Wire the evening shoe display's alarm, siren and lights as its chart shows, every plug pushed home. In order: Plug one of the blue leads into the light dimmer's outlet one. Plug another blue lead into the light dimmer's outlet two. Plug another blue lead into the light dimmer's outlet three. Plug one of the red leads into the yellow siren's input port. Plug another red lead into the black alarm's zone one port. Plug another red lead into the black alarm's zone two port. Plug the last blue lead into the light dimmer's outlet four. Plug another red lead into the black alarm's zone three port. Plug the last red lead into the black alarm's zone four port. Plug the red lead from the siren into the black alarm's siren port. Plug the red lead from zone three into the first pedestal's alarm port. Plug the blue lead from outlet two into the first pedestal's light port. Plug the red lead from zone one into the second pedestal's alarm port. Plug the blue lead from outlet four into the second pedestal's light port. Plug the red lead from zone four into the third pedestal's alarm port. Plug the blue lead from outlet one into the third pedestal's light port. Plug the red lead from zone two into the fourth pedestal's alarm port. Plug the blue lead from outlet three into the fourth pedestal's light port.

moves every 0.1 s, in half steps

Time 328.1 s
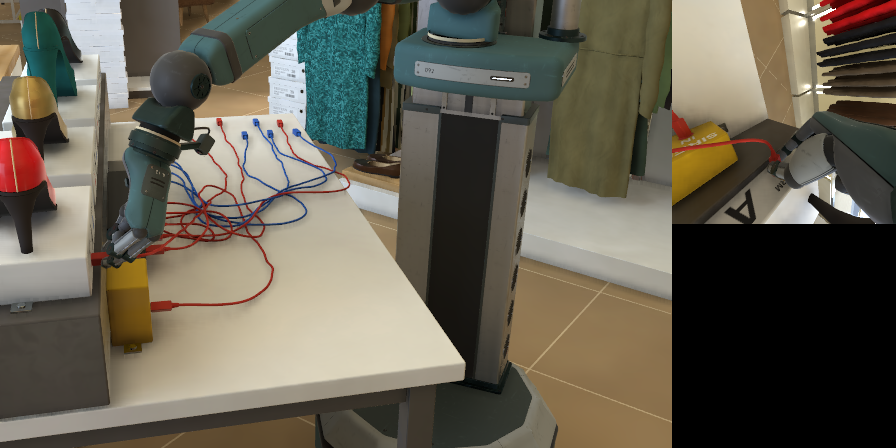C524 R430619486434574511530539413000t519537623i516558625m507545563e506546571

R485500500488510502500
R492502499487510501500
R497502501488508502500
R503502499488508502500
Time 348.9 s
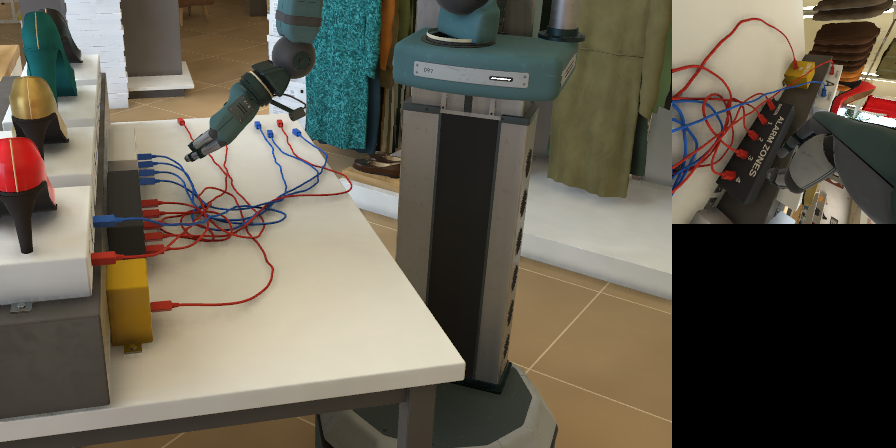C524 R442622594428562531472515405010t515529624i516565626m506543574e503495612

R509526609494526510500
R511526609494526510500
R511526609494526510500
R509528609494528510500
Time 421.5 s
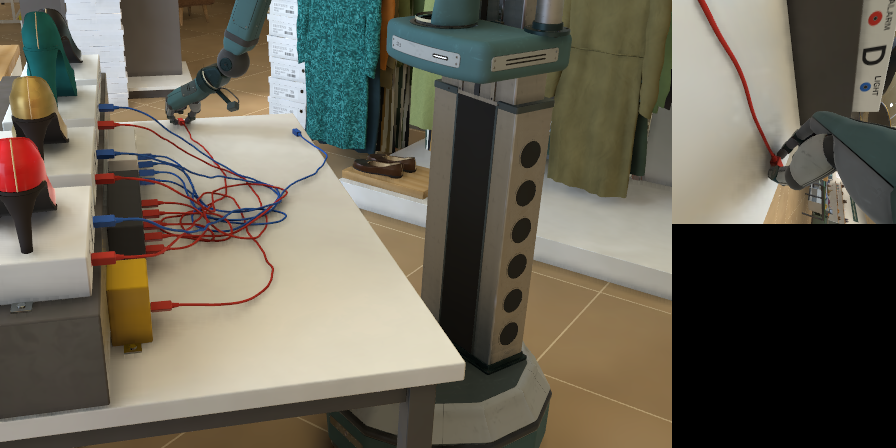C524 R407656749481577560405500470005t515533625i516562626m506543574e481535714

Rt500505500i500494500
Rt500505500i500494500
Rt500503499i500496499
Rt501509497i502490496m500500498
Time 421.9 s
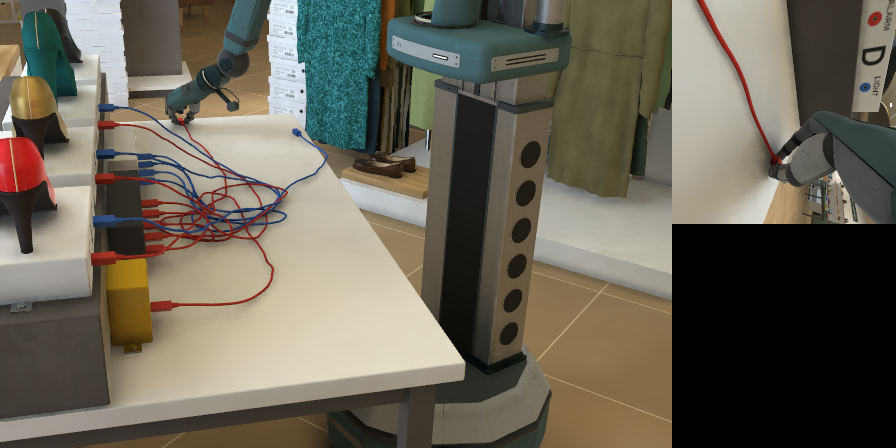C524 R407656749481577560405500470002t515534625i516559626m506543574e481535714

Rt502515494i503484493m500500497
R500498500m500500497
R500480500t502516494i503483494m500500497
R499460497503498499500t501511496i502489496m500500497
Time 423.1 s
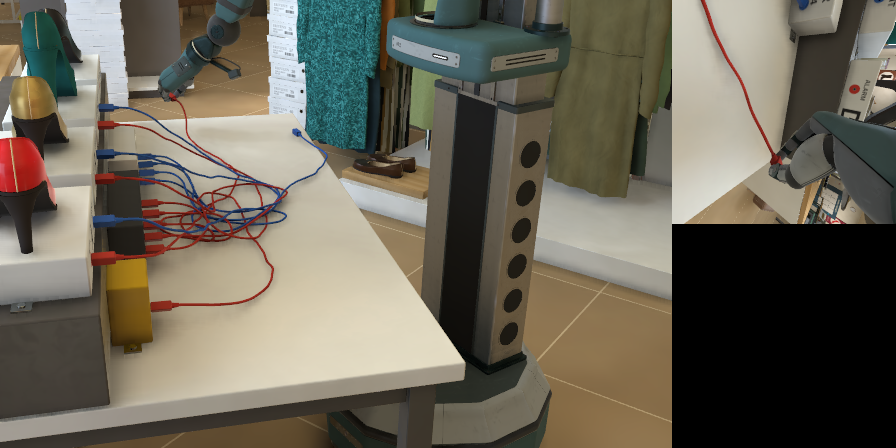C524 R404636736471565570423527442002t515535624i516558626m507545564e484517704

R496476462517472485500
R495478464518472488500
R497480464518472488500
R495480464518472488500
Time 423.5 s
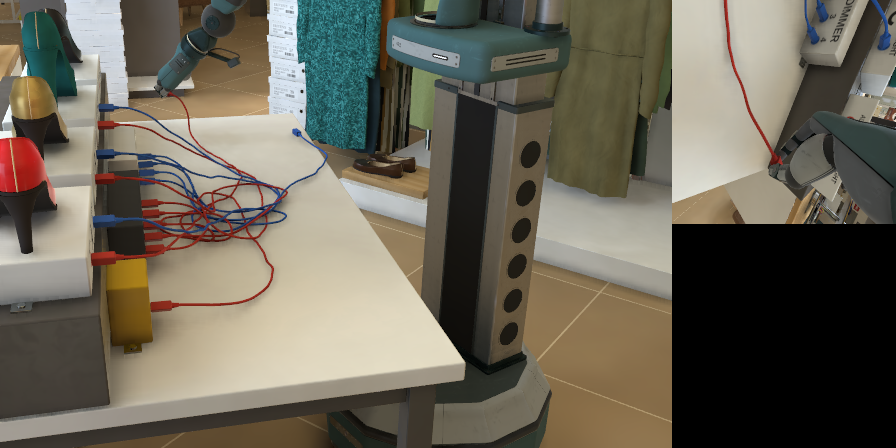C524 R403631728462559571440543432002t515535624i516558626m507545564e485512700

R495480464518472488500
R495480464518472488500
R495480464517472489500
R494480465517472489500
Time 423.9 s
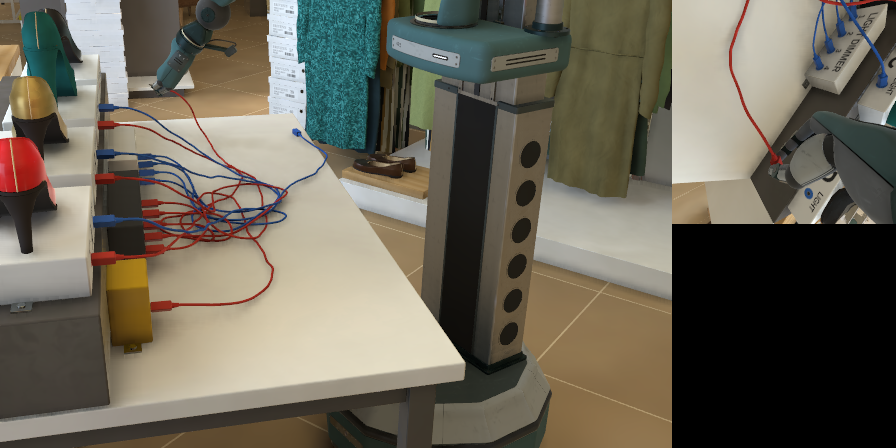C524 R401627720451553569459556428002t515535624i516558626m507545564e486509695

R494480465517470489500
R492482465517470489500
R491480462517470489500
R491480462517470489500
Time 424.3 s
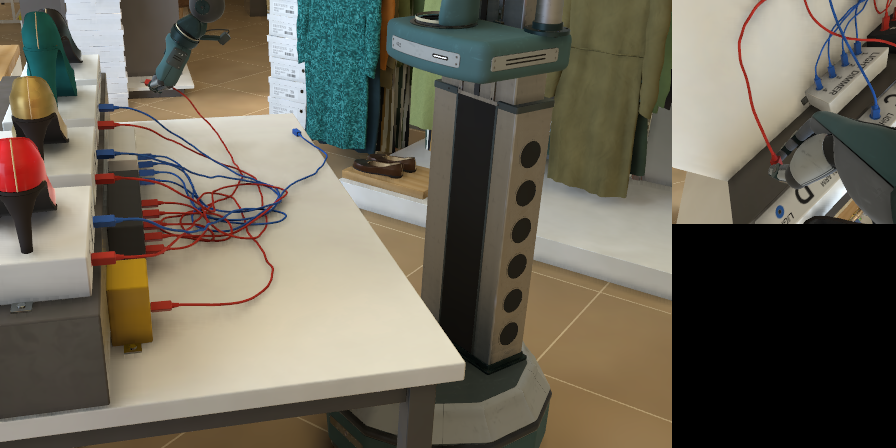C524 R399622712440549563481568429002t515535624i516558626m507545564e488506691

R489482461514470491500
R485482462514470491500
R479482462516470491500
R472486461516470491500
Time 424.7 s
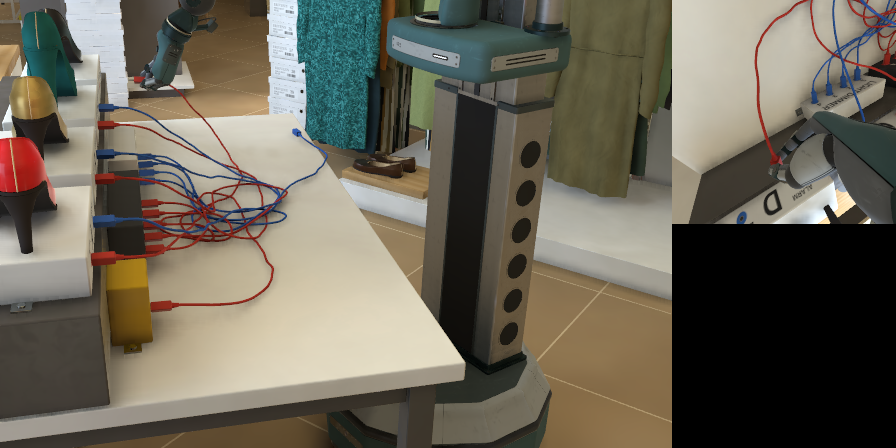C524 R395618703429546554502577436002t515535624i516558626m507545564e488505687

R467494470514474492500t501508498i501492497m500500499
R466502478510480495500t501510497i502490496
R470506488506486496500t501512497i502488496
R475506492503492497500t501507498i501493498
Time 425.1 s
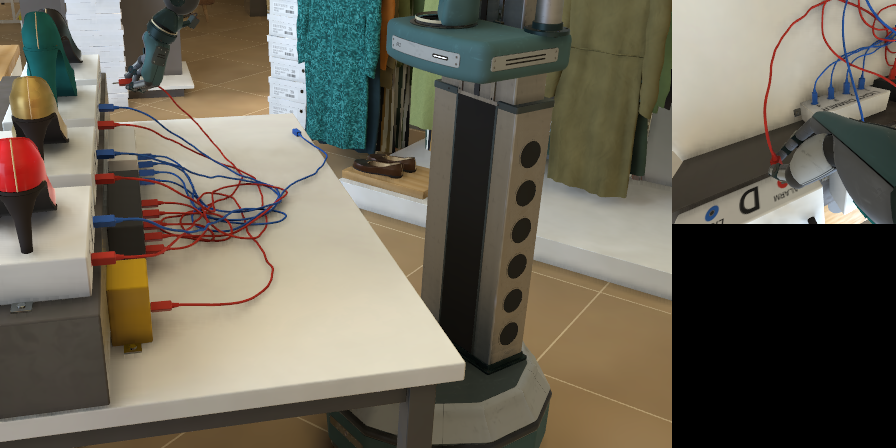C524 R388619699424546547513581442002t515535624i516558625m507545563e486508685

R483504495
R491502496
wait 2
R500500500
hold
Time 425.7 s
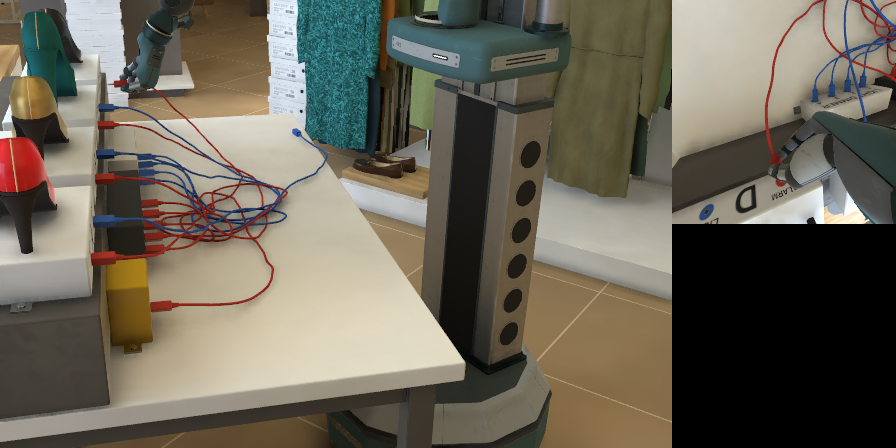C524 R386619698424546546514581443002t516535624i516559626m507545563e484510685

R498502499
R492506499499502502500
R486508499499504504500
R486506499
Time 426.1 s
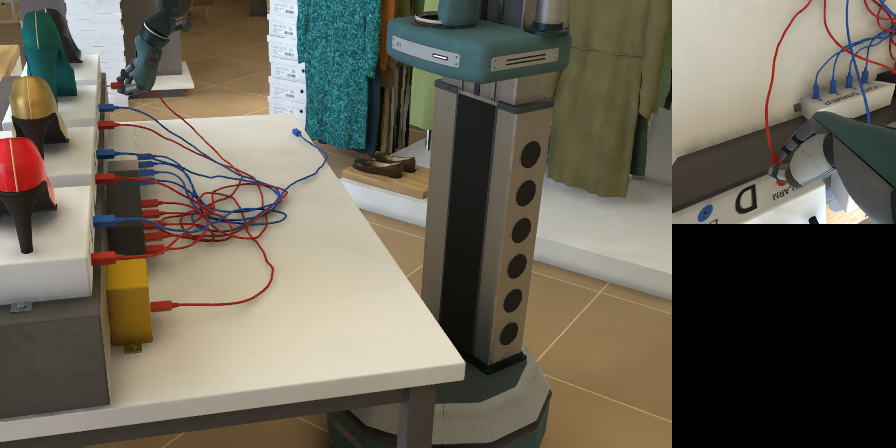C524 R384620698424545547512580442002t516535624i516559626m507545563e483512685

R488502497
R489500496500500500500
R491500496
R490500498
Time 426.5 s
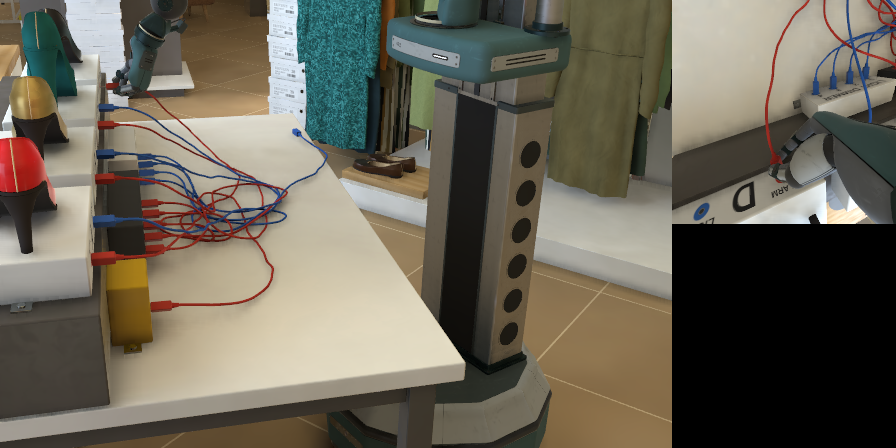C524 R382621698424545547512580441002t516535624i516559626m507545563e482514685

R490498498
hold
Rt499508498i501491497
Rt499509497i501489496
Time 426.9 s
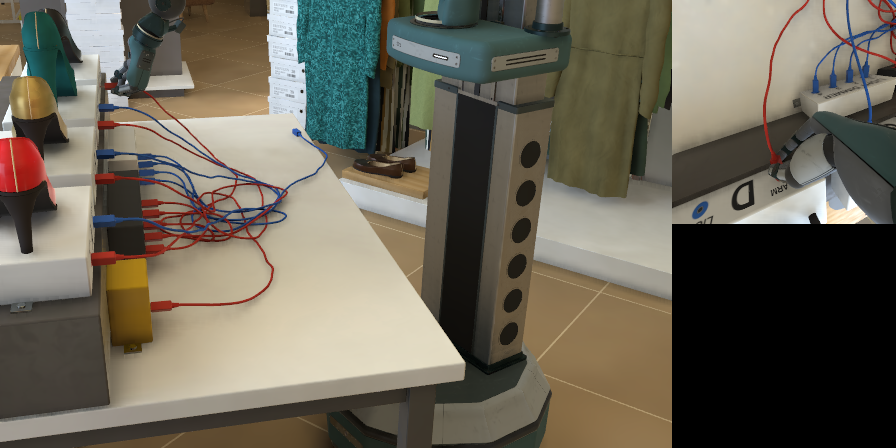C524 R381620697424545547512580441002t516535624i516558625m507545563e482515685

Rt500511497i502488496
Rt500513496i502486495
R496500500t501518493i503481492
R490498498501498498500t502527488i505473487
R484498498501496496500t502528487i505472486
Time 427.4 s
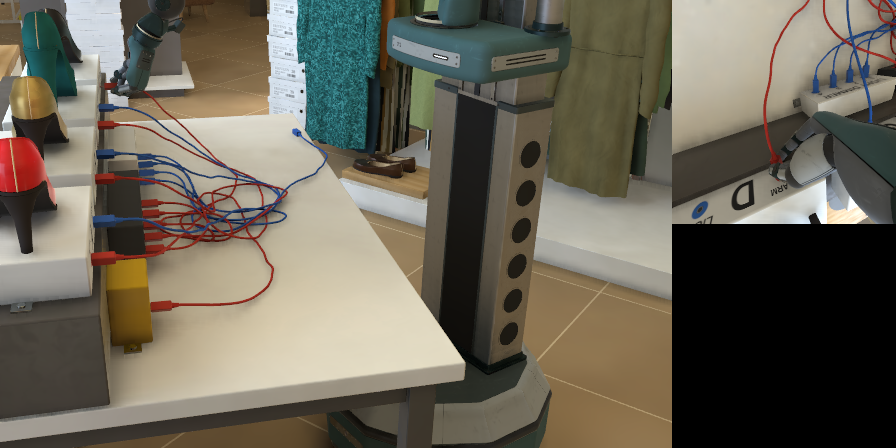C524 R381620697424546547513580442000t516536624i516558625m507545563e482515685

R482496497502496494500t502527488i506472486
R481496499502496494500
R481496499501496496500
R479496498503496499500
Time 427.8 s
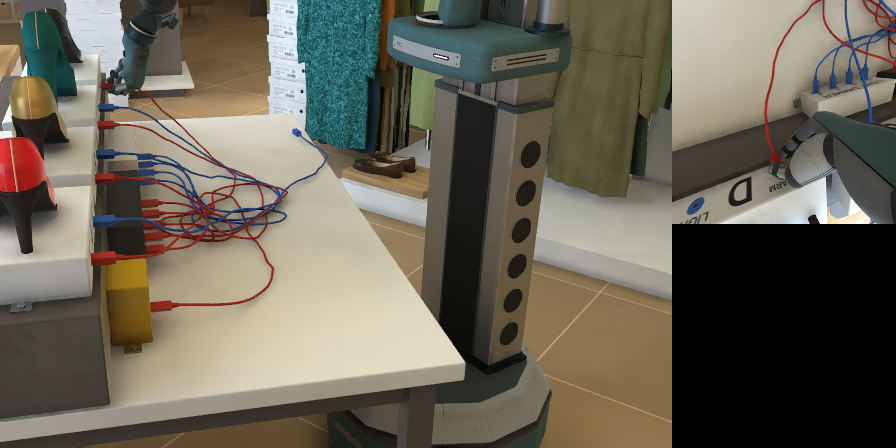C524 R379620697425549545518580443000t517537624i516558625m507545563e481517685

R479496498
R483498500
R483496500500498500500
hold
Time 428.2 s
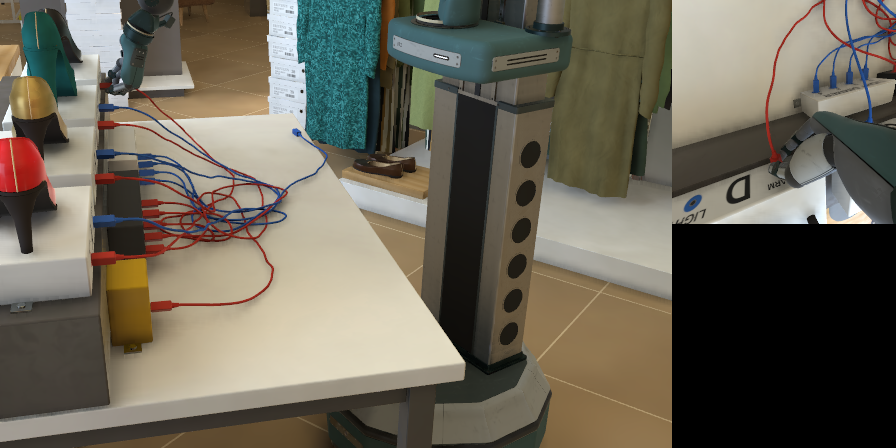C524 R378620697425549544520580444000t518537624i516558625m507545563e480518684

R484498498499502504500
R486500497496504509500
R492500499498504510500
R497500501499504508500
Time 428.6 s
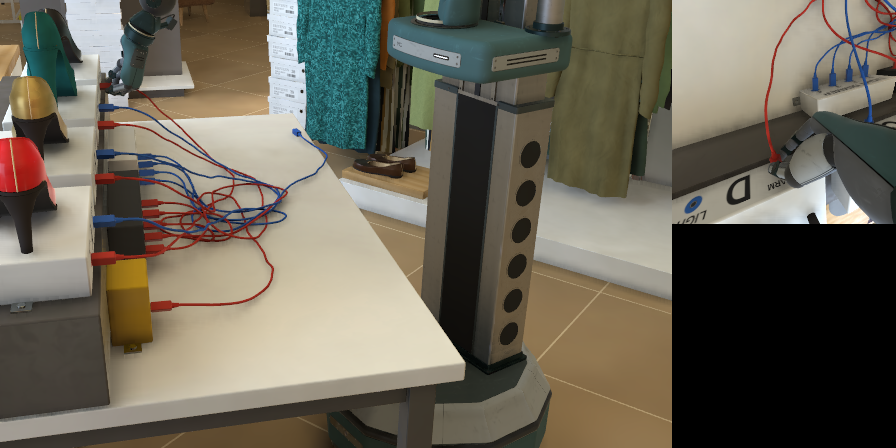C524 R378620697425547545516580442000t517537624i516558625m507545563e480517684

R502502501498504506500
R504502501498504506500t502527487
Rt503527488
Rt503520492i504479491m500501499
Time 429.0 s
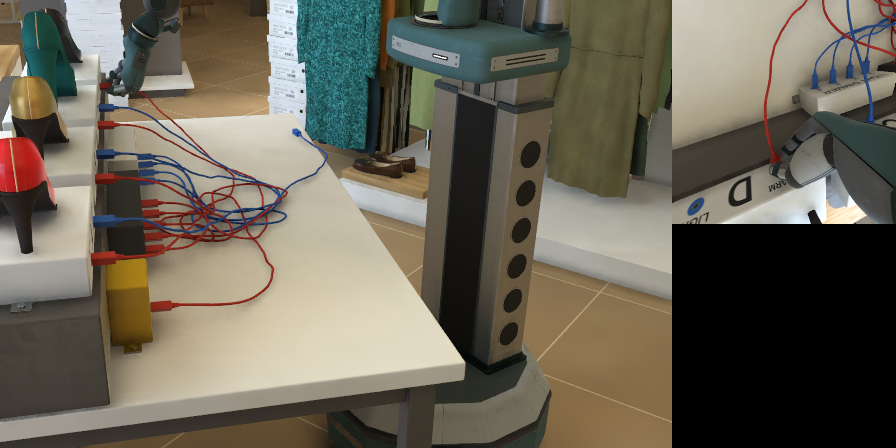C524 R378620697424545547512580441000t516537624i516558625m507545563e481516684

Rt502512496i502487495
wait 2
R504498501501498498500
R503498503501498496500
R497498501502496494500t503515495i503485495
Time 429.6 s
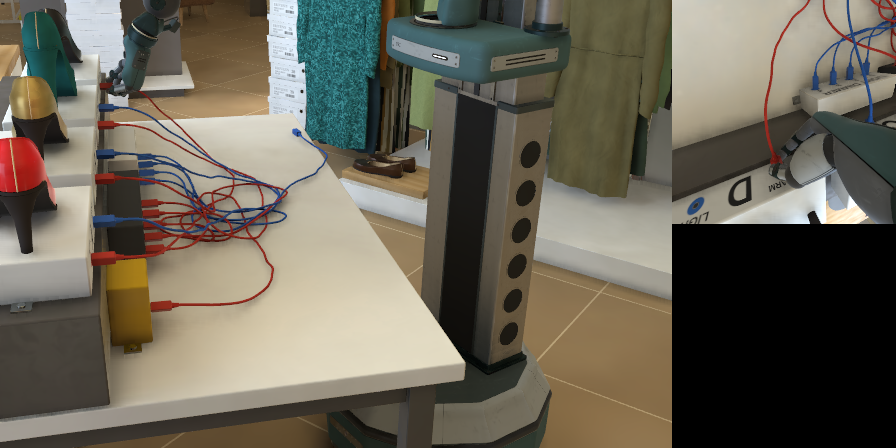C524 R379620697424546546513580442002t516536624i516558625m507546562e481516684

R491496501502496494500t503518494i503482494
R487496499501496496500t503516494i503484494
R483496500501496496500t501513495i502485494
R481496499t501516494i503481493
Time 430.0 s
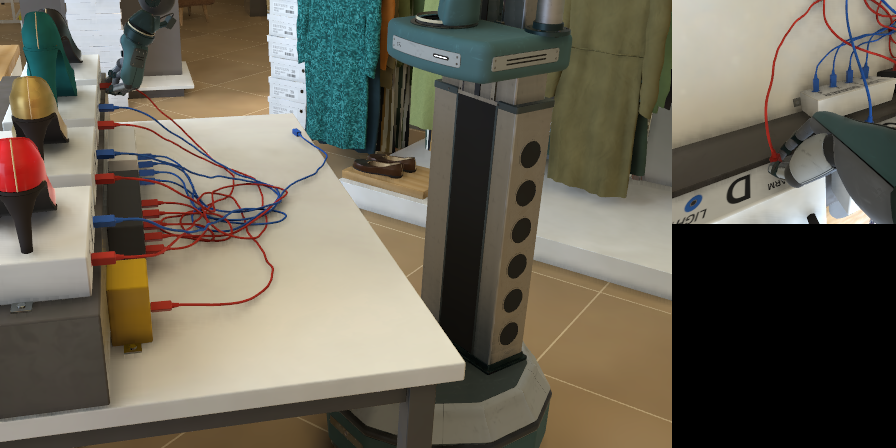C524 R378620697425549545519580443000t518537624i517559626m507546562e480518684

R481498499t500518493i503478491
R483498500502498501500t501521491i504476489
R482498502t499524490i504473488
R482498497499502504500t500526488i506471486
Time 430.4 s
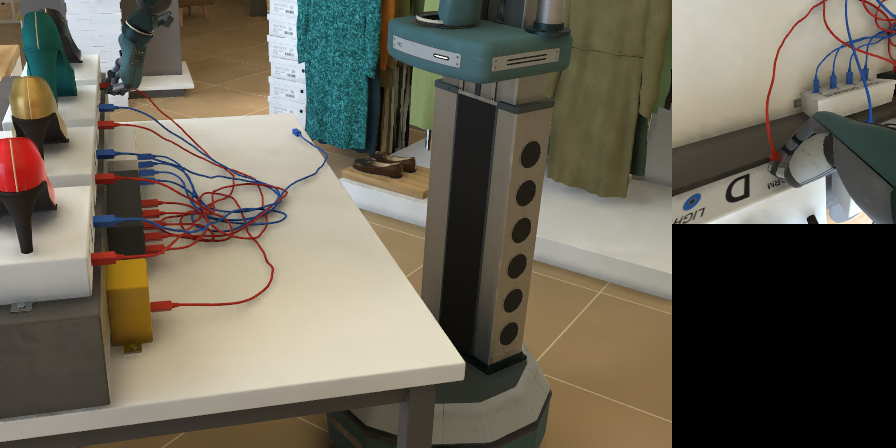C524 R377620697425550544521580444000t519538623i516559625m507546562e480519684

R485498494496504509500
R492500499498504510500
R500502500499504508500
R503502499497504507500
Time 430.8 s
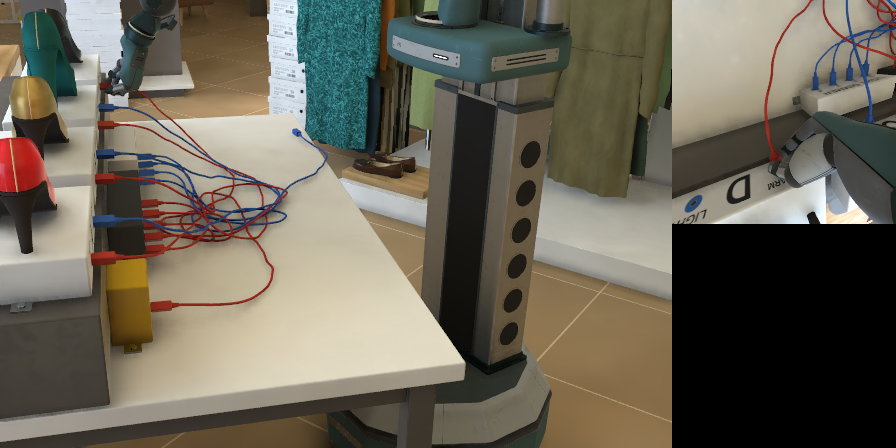C524 R378620697424547546515580442000t518537624i516558625m507546562e481517684

R504502500498504506500
hold
R502500501499502502500t502524489i505474488
Rt502523490i505476489
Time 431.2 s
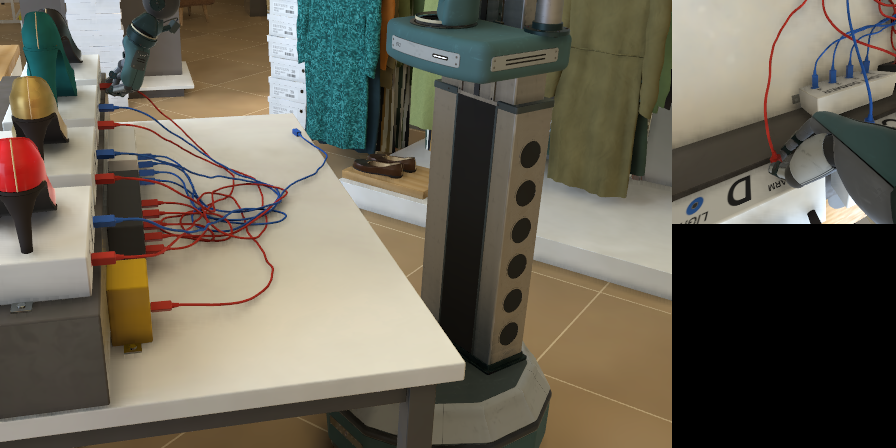C524 R378620697424545547512580441000t517537624i516558625m507546562e481516684

R502500501t502519493i504479492
Rt501516494i503483493
R500500500t500505498i500494498
R500502500t500499500i498501500
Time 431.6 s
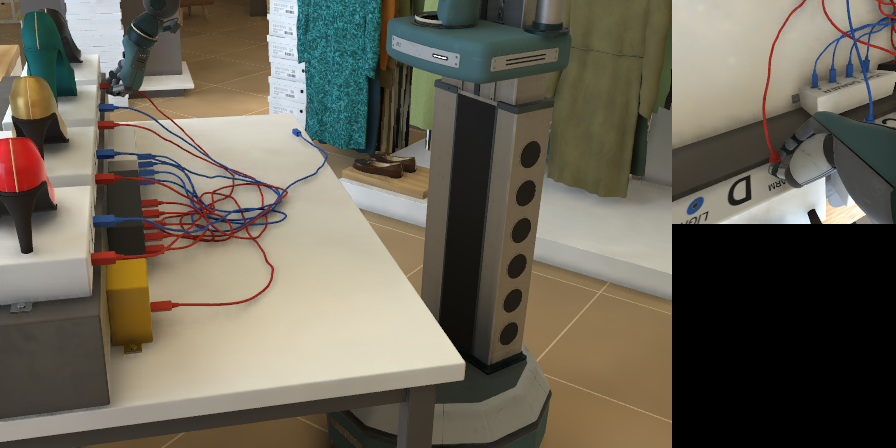C524 R378620697424545547511580441001t517536624i516559626m507546562e481517684

R498500499t500497500i499503500
R501498498t500496500i499505500
R514488491500498500500t499494500i499505499m500499505
R531476486m500498507
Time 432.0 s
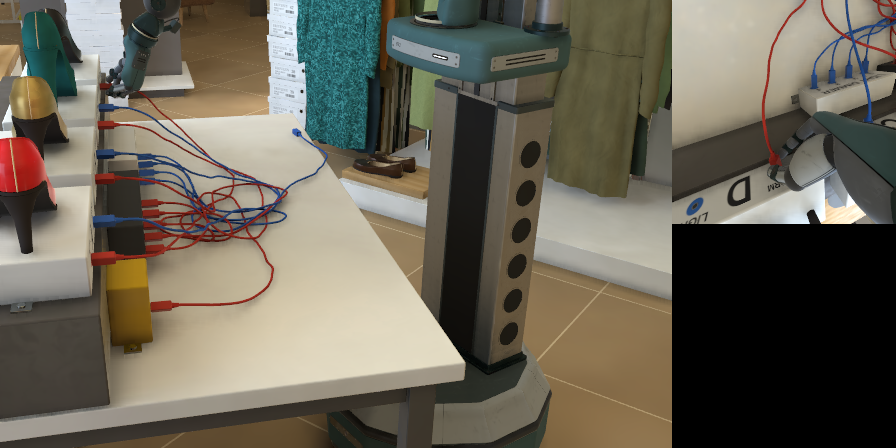C524 R379620696424545546512580441008t517532624i515564625m507545563e482515684

R546460492497504501500i500501500m500499508
R559450504492512503500t499499500
R576462521489520506500m499501503
R588480533486528508500m499500502
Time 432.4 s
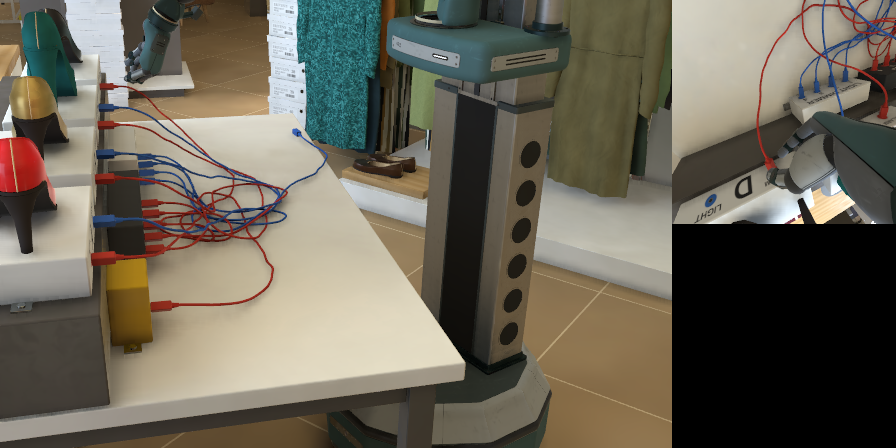C524 R392611697426545550504577437011t515529624i515565626m507544571e490502684

R589496535484532509500m500500502
R584506533484532509500m500500502
R577514533484532509500m500500502
R574520531481532510500
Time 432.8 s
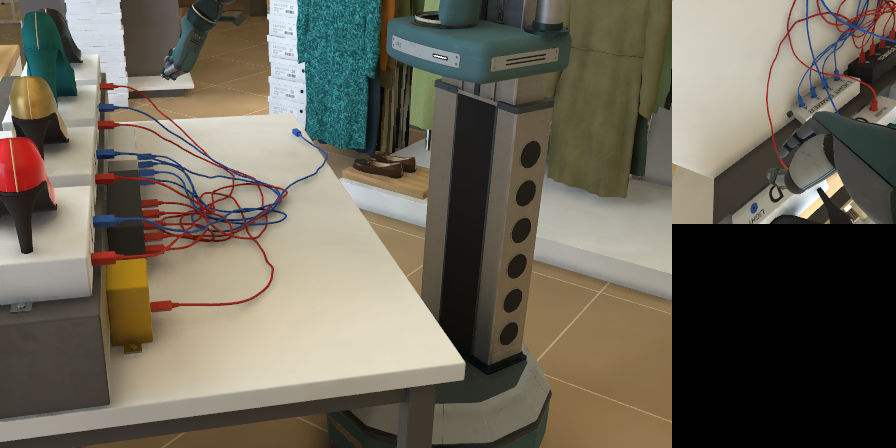C524 R411612704436548560483568429011t515529624i515565626m506544573e498493687

R569524532481532510500
R566526530483530511500
R564528527483530511500
R563530527483530511500
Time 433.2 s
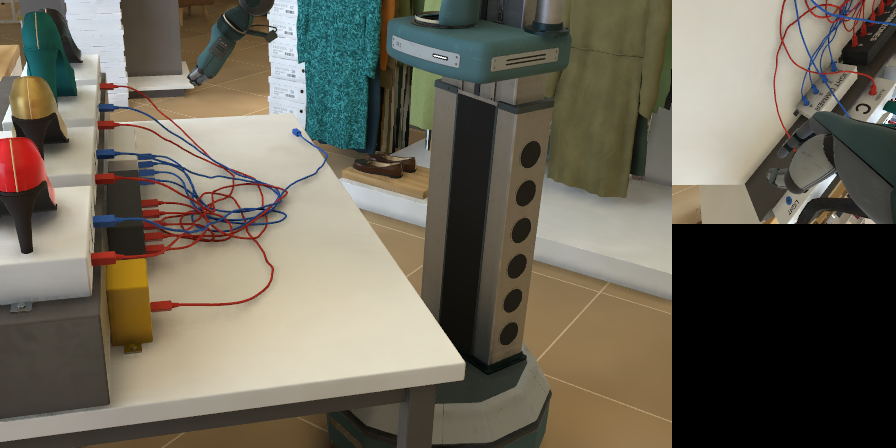C524 R426617710447552567461556427011t515529624i515565626m506544574e500492690

R560532528482530512500
R560532528482530512500
R559530525482530512500
R559530525482530512500
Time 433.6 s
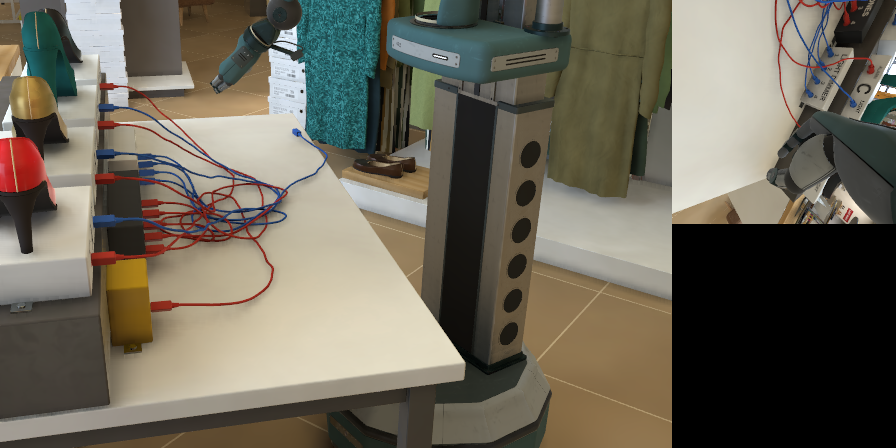C524 R440624716458557571440541431011t515529624i515565626m506544574e498494694

R560532528482530512500
R560532528482530512500
R560532528482530512500
R560532528484530513500
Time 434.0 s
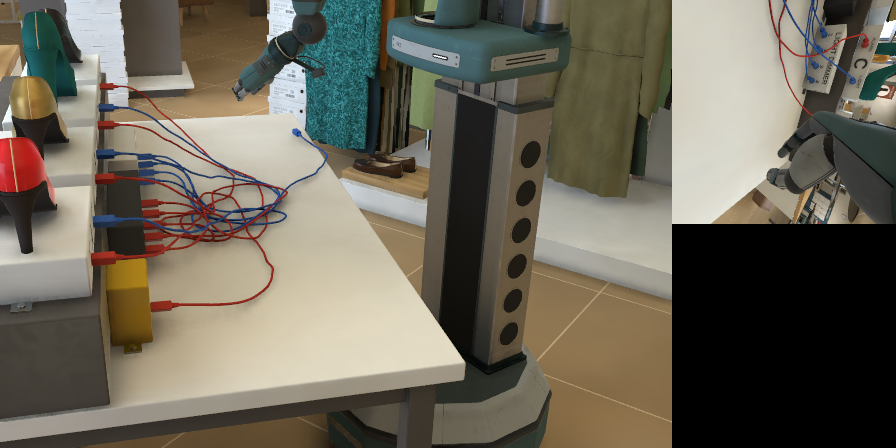C524 R453631721468563571422525443011t515529624i515565626m506544574e495500701

R562534529484530513500
R564534529484530513500
R566536528486530514500
R564540527486530514500
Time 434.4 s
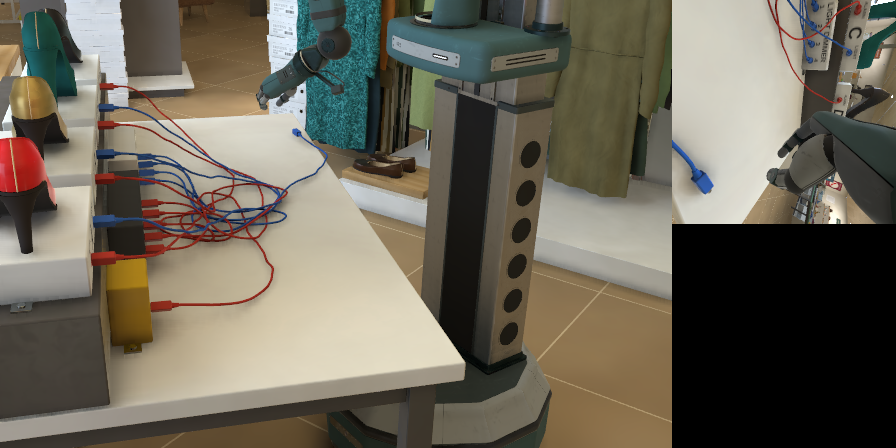C524 R467639727478569569409511460011t515529624i515565626m506544574e490510710

R557538525489526511500
R546532520492520510500
R533526515495514507500
R522520511497510503500
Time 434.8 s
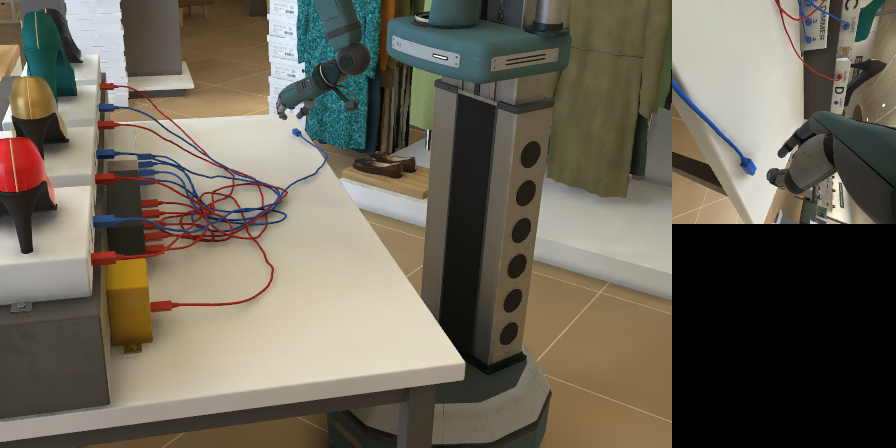C524 R477646731483572567403501475011t515529624i515565626m506544574e488521719

R512514507497506501500
R509508504499504502500
hold
hold
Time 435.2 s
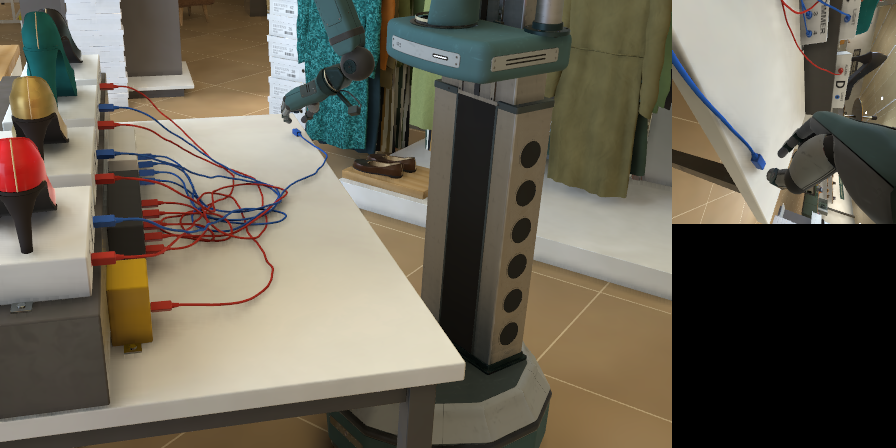C524 R480648731485573567402500478011t515529624i515565626m506544574e488524721

hold
R502516501498498493500t500499501i500501500
R506530500499496487500
R506532500498498488500
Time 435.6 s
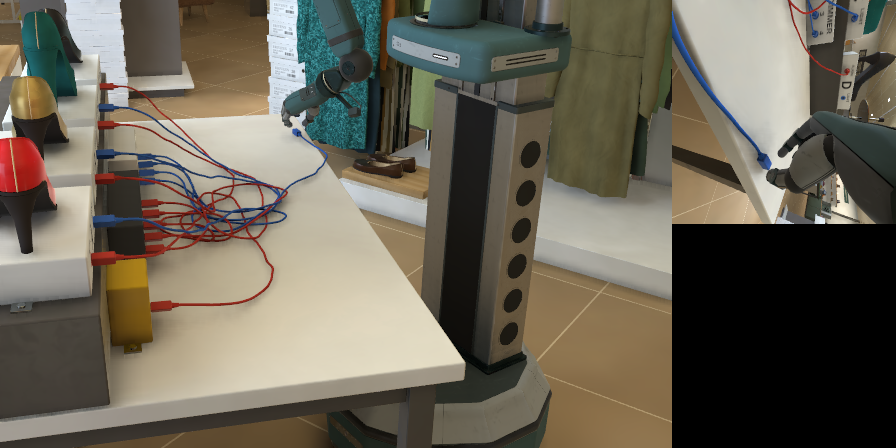C524 R480652732487574566403505477012t515528625i515566626m506544574e487526721

R503526499498498493500
R501518498
R501510498
R500504500
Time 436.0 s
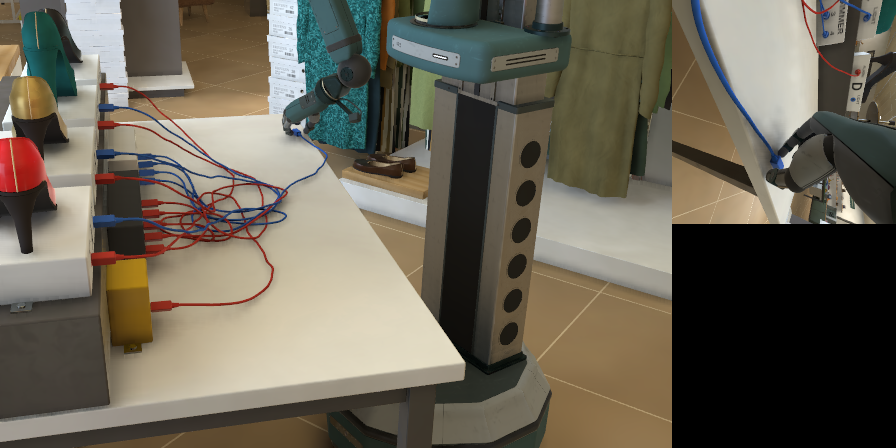C524 R481656731489574566403507476013t515528625i515566625m506544574e487529722

hold
hold
Rt500507499i500495500
R500502500
Ri501495500
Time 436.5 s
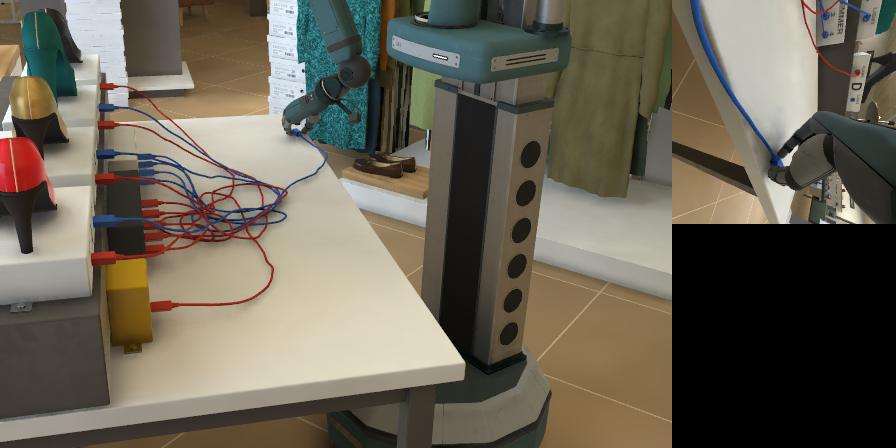C524 R481656731489574566403507476006t515533624i515564626m506544574e486529722

Rt500504500i501493500
Ri501493499
Rt500503500i501492499
Rt500502499i501493498
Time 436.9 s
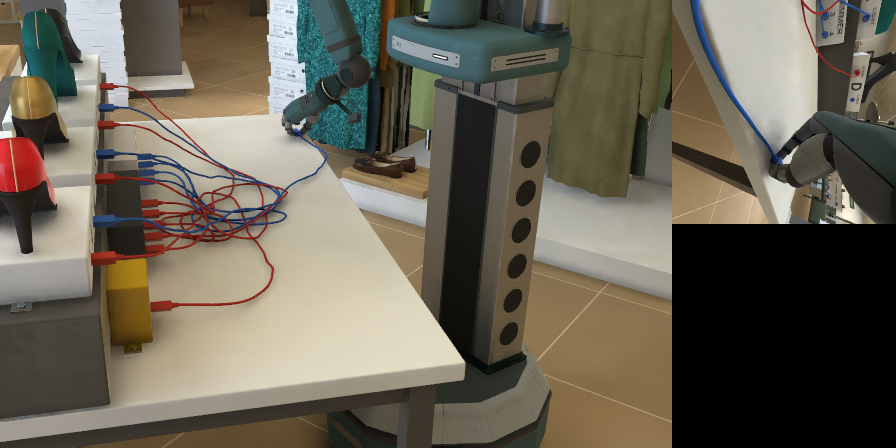C524 R480656731489574566403507476003t515535625i515561626m506544574e486529722

Rt501508497i502488496m500500498
Rt501515495i503482494m500500497
Rt501517494i503482493m500500497
R502492501m500500497
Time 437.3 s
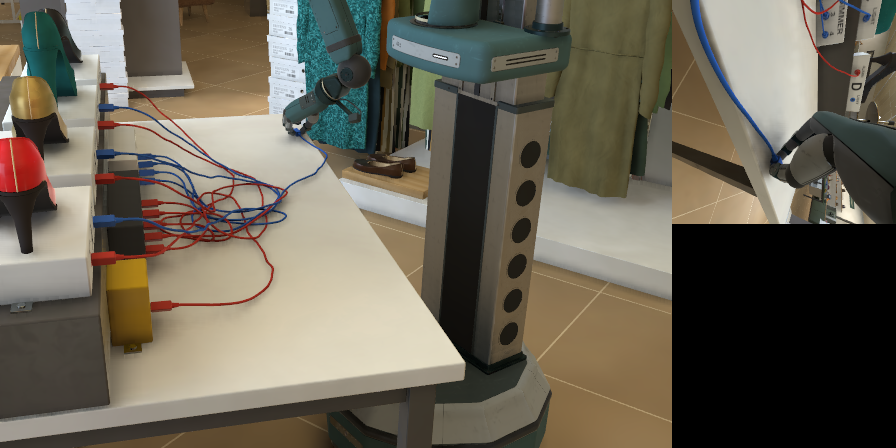C524 R481656731489575566403507476000t515536624i516559626m506544571e486529722

R502472501t502516494i503482493m500500497
R494452500503496497500t502513496i503485495m500500497
R480438496507486494500t501508498i502490497m500500497
R464434494513480490500t500507498i501492498m500500497
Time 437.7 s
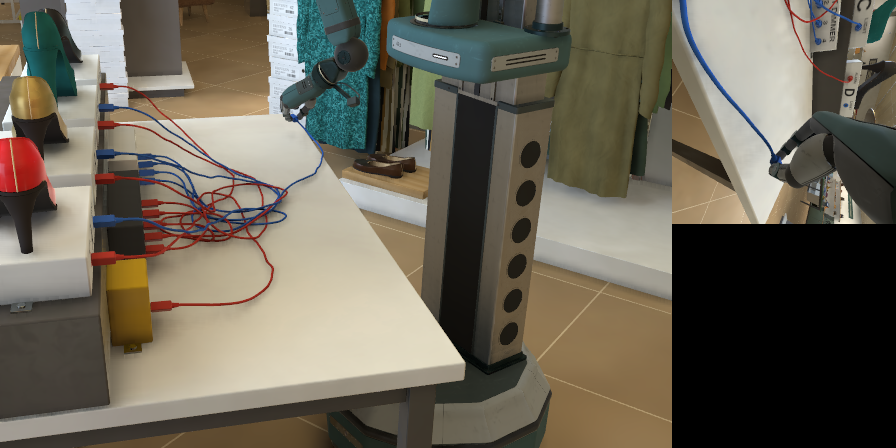C524 R478645731487572568405511470001t516536624i516559626m506544567e490518718

R453440494515474489500m500500497
R446448494516472487500t501508497i501491497m500500497
R443454493516472487500t501510497i502489496m500500497
R443460493518472488500t501511496i502487495
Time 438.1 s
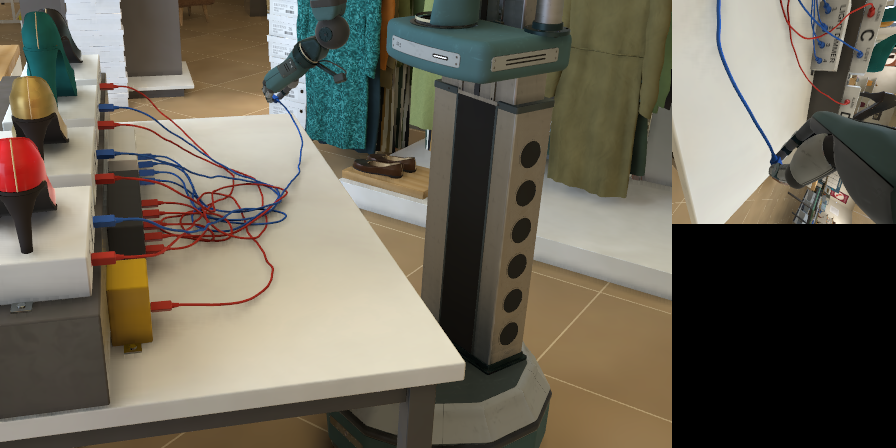C524 R466633730479565573415525453001t516536624i516559626m506545564e496502709

R443464493518472488500t501513496i502486495
R443468493518472488500t502515495i503484495
R441472492518472488500t502517494i503483494m500501499
R441476492518472488500
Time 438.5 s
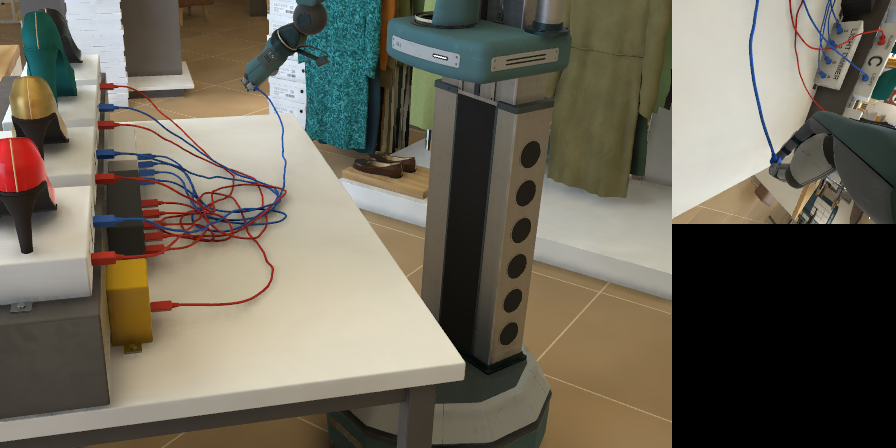C524 R453627729468557575430540441001t516536624i516559626m506545563e500495703

R441478492518472488500t501516494
R441480492517472489500
R441484492519472490500
R441486492519472490500
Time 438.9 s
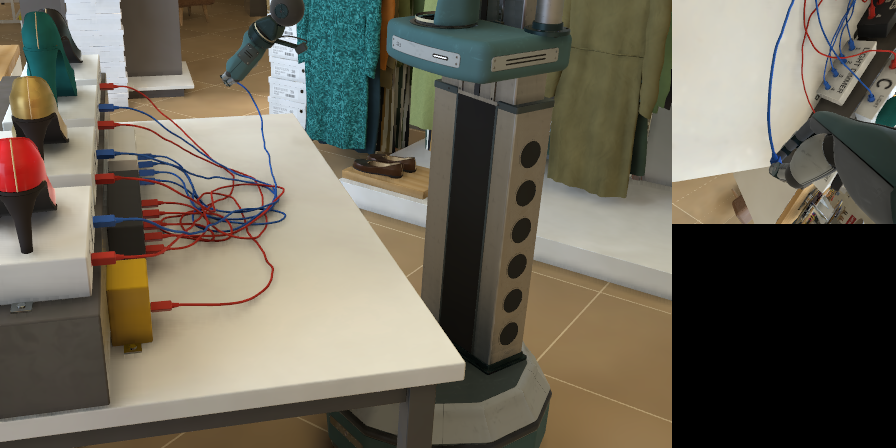C524 R439622727457550575448554434001t516537624i516559626m506545562e500494700

R441486492520472488500
R439488491520472488500
R436490492519472490500
R436492492519472490500
